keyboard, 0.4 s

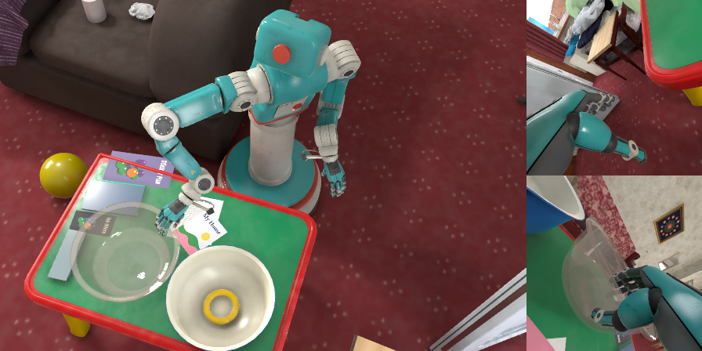R -226 1321 629, -35 89 -29, -59 -45 -67, 38, tips 10 9 82, 14 55 83, 3 57 83, -8 55 80, -18 56 72. L 227 1342 786, 0 100 0, -39 0 92, 63, tips 10 8 81, 14 -69 82, 3 -70 83, -8 -70 80, -19 -69 68. Camera 1838, 2 85 52, 100 -2 0

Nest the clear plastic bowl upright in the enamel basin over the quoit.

R> a2 f4 s1 x4 thumb 0 -8 0 index 0 1 0 middle 0 -2 0 ring 0 -1 0
